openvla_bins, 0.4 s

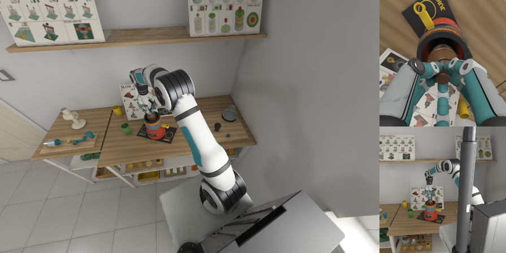R -273 -108 888, 0 63 78, -99 -12 10, 15, tips 0 -15 147, 15 -4 146, 9 13 146, -9 13 147, -15 -5 147. Base. Camera 1647, 0 -62 -78

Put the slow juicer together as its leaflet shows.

129 129 129 128 128 128 1 128 128 128 128 128 128 128 128 128 128 128 128 128 128 128 128 128 128
